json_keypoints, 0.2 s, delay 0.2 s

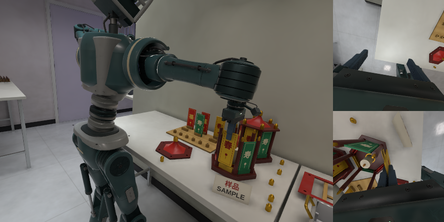R 315 -442 188, 0 0 -100, -100 0 0, 3. L 379 388 380, 1 -1 -100, 0 -100 1, 110. Base. Camera -366 -702 463, 71 65 -27, 70 -71 9
{"right": {"points": [315.2, -441.9, 307.7, 326.6, -442.0, 187.6, 303.5, -442.0, 187.7]}, "left": {"points": [377.5, 389.1, 500.4, 378.7, 323.0, 381.0, 378.7, 453.0, 379.8]}, "base": [0.0, 0.0, 0.000]}

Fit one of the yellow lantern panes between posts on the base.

{"right": {"points": [323.4, -441.8, 304.9, 333.3, -441.8, 184.9, 313.3, -441.8, 184.9]}, "left": {"points": [377.5, 389.1, 500.4, 378.7, 322.9, 381.0, 378.7, 452.9, 379.8]}, "base": [-0.1, 0.0, 0.000]}
